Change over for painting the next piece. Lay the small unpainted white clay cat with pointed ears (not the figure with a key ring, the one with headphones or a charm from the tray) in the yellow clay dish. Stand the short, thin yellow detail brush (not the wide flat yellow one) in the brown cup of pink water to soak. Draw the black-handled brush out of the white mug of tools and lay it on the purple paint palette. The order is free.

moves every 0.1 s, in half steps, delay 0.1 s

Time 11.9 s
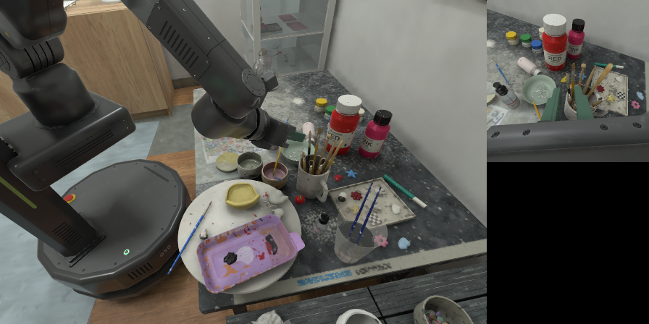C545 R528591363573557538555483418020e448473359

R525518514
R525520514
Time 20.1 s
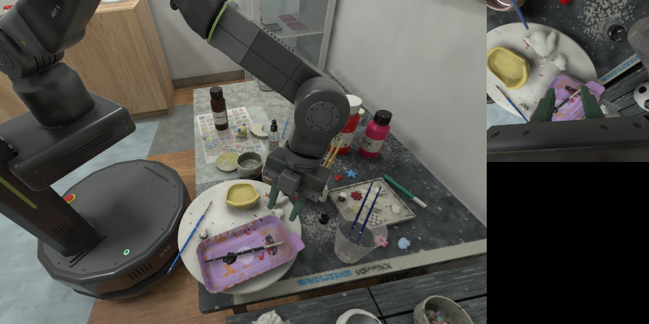C545 R512606321483598487588509453039e461489365

R498496530522450481500
R497496528520454484500
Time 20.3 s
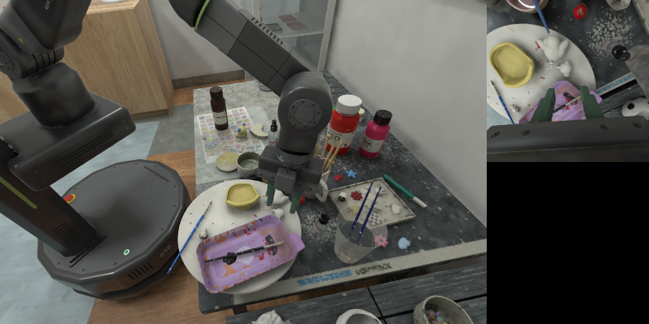C545 R512606324492599492596505471039e459485365

R500494521515466487500
R500496515510478491500
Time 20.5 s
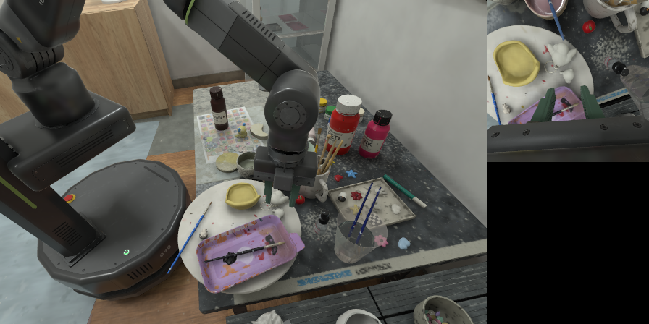C545 R512605327498600497599502485039e457483365

R498498509505488495500
hold
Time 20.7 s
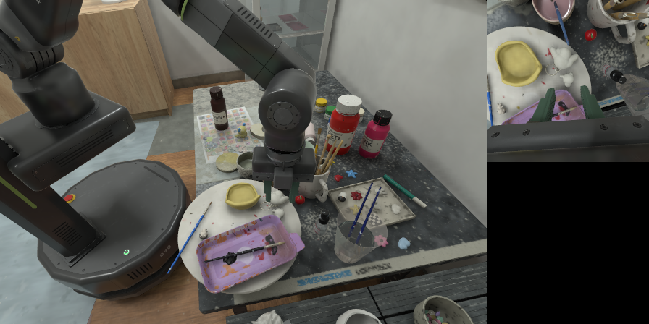C545 R512605327500600499599500490039e457482364

hold
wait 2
R499508498
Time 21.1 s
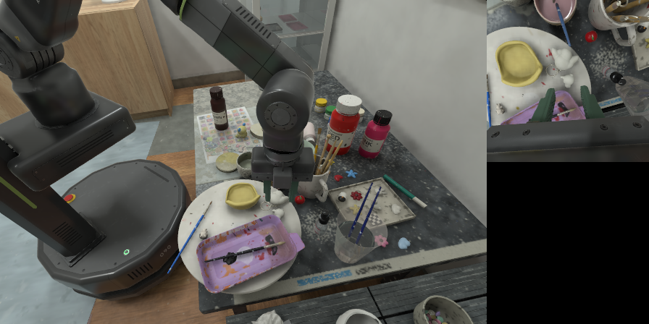C545 R512605328500600500599500490039e457482364

R498520499
R498536501
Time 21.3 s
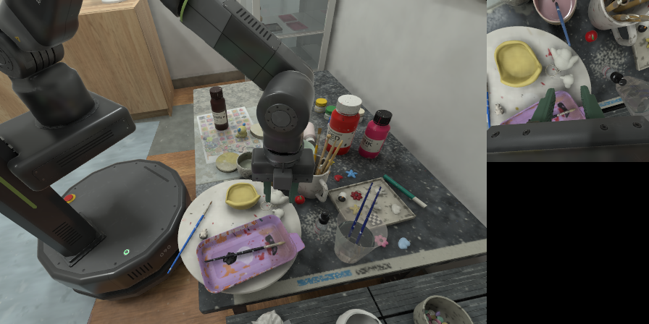C545 R512608327500600500599500490039e457483364

R498546501
R500542500
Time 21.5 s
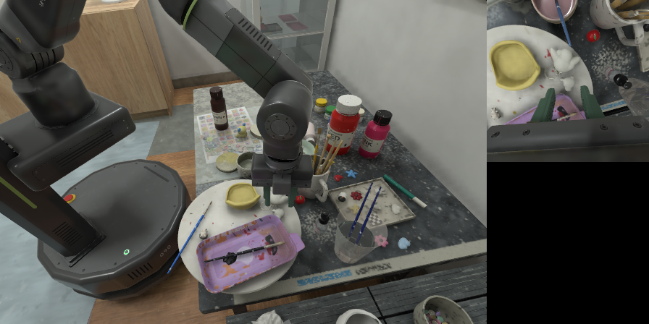C545 R512613327500600500599500490039e459487363

R498532501
R498526501
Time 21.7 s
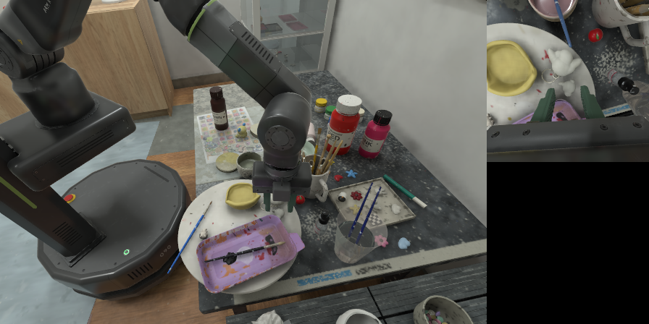C545 R512616327500600500599500490039e460489363

R498524501
R500516500
